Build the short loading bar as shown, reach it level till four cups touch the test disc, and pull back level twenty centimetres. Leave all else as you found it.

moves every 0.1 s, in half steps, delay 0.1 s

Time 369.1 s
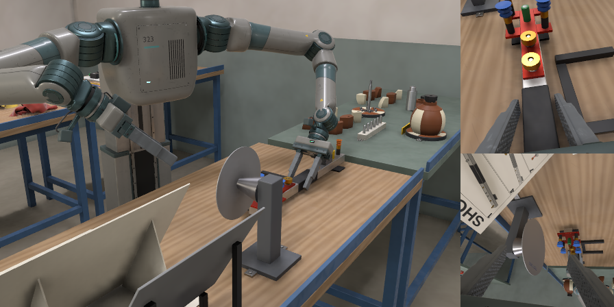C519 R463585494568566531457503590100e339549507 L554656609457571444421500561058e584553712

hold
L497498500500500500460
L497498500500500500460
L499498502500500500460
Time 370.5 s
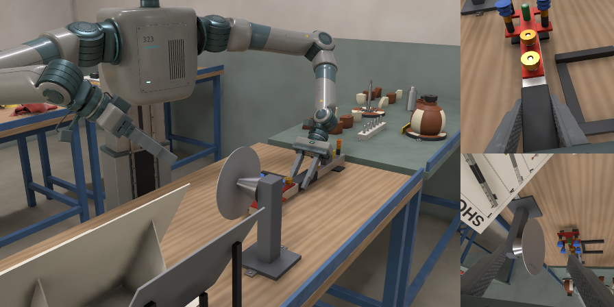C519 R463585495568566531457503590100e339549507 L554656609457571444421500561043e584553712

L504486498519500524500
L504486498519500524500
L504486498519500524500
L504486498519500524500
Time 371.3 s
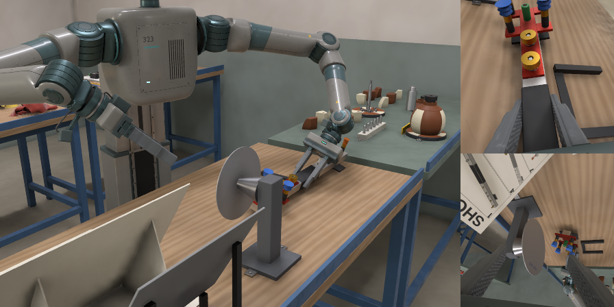C519 R463585494568566531457503590100e339549507 L555652608439567458425468557043e587553702

L506486495521500526500
L508488496522502527500
L509488494523502530500
L509488494523500530500
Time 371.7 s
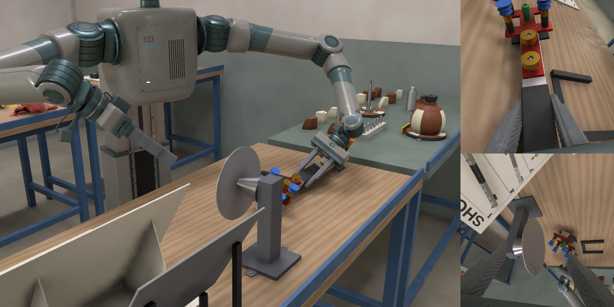C519 R463585494568566531457503590100e339549507 L556651607429561466431450553043e589555695

L510488493523500530500
L510490493524500531500
L510488493524500531500e502528421
L508484493524500531500
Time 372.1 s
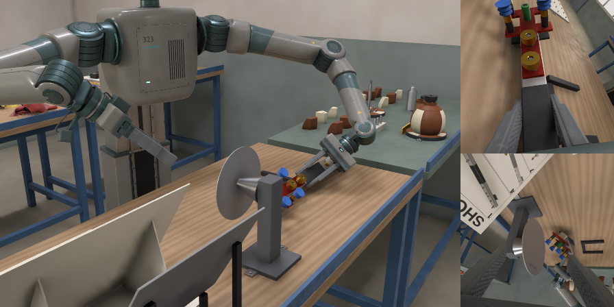C519 R463585494568566531457503590100e339549507 L558649606418552474442431544043e589559685

L505476496524500531500
L496458502525500534500
L486438509526502535500
L470424520524502535500
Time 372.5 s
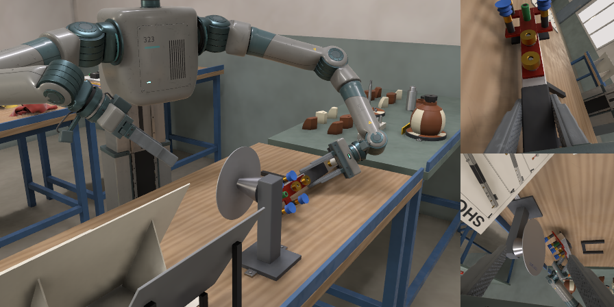C519 R463585494568567531457503590100e339549507 L559647605410539480457416532043e589563675

L458416529520502533500
L451418536519500532500
R498498503 L448422539518500529500e505482526
L445430544515502526500
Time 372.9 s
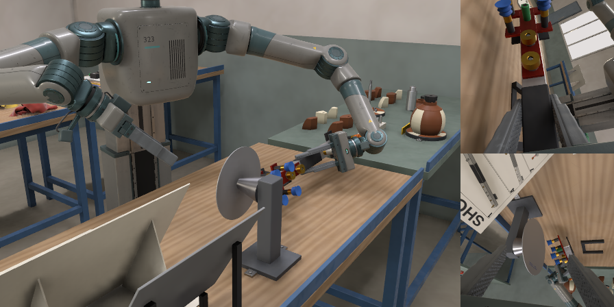C519 R463585494568566531457503590100e338549507 L553634609404524485474405518043e589561677

L444434545514502525500
L441438546512502521500
L438440543512500521500
L432444537511500518500
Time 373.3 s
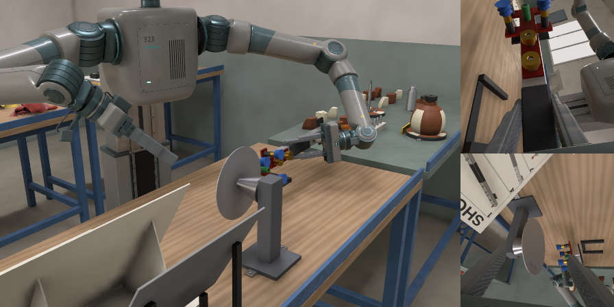C519 R463585495568566531457503590100e339549507 L544624617402512487487401508043e590557684

L427448528510500517500
L419454514506500515500e499494514
L411462498503500512500e501496498
L408470483e501504488
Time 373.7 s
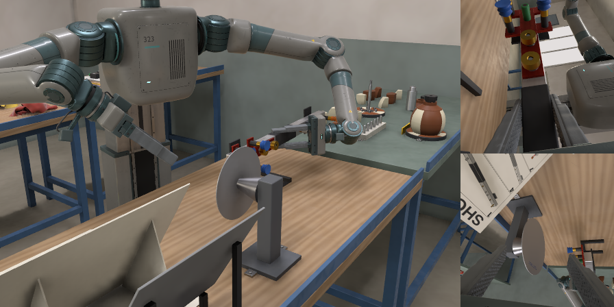C519 R463585495568566531457503590100e339549507 L532617622401504487496400501043e589555692

L406480472e501512478
L406484465e501516468
L408486463e502518461
L408486463499500502500e502516454
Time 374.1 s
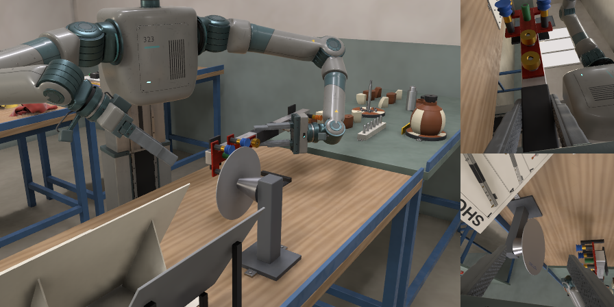C519 R463585495568566531457503590100e339549507 L516614617401501487499400499043e589556690

L408486463e500520453
L408488463e500520447
L408488463e498526443
L409488461496500502500e496528439
